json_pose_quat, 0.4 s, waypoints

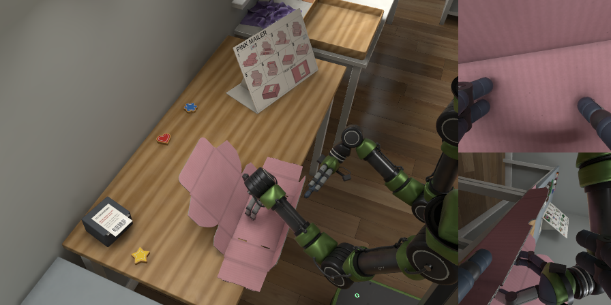R 434 -112 876, 25 94 -22, -21 28 94, 81, tips 0 -51 146, 12 48 147, -12 48 147. L 590 -28 800, 15 0 -99, -17 -98 -2, 83, tips 0 51 145, 12 -48 147, -12 -51 146. Base. Camera 291 892 2156, 27 -61 -75, -91 -41 0
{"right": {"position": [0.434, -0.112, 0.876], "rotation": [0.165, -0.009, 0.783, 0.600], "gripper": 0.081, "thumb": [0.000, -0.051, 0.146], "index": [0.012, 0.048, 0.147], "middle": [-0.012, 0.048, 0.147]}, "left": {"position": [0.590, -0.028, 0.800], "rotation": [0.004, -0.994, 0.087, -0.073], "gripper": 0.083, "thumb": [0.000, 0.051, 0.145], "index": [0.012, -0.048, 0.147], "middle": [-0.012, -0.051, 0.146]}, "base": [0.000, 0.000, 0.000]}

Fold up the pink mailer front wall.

{"right": {"position": [0.427, -0.130, 0.864], "rotation": [0.179, -0.069, 0.822, 0.536], "thumb": [0.000, -0.050, 0.146], "index": [0.012, 0.048, 0.146], "middle": [-0.012, 0.048, 0.146]}, "left": {"position": [0.587, -0.028, 0.791], "rotation": [-0.008, -0.994, 0.084, -0.070], "gripper": 0.067, "thumb": [0.000, 0.049, 0.145], "middle": [-0.012, -0.038, 0.148]}, "base": [0.000, -0.001, 0.000]}
